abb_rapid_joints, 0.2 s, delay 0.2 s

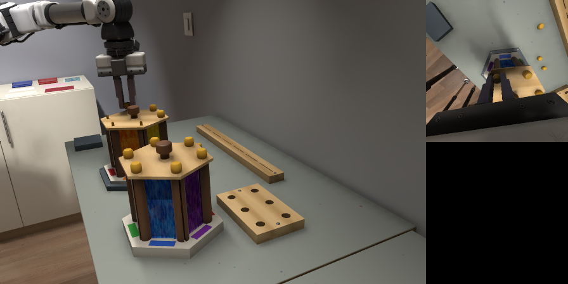R joints -84 100 80 128 76 91 60, 590 117 167, 0 0 -100, 97 -25 0, 16. Torso joints 627. Base. Camera 551 -798 388, 25 90 -35, 96 -29 -5
MoveAbsJ [-83.9,99.6,80.4,128.0,76.4,91.5,59.6], vmax, fine, tool0;
g_MoveTo 16.1;
Set_torso [626.8];
Set_base [0.0,0.0,0.0];

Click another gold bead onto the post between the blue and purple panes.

MoveAbsJ [-83.9,99.4,80.9,128.2,76.8,91.2,59.5], vmax, fine, tool0;
g_MoveTo 0.1;
Set_base [-0.1,-0.1,0.0];
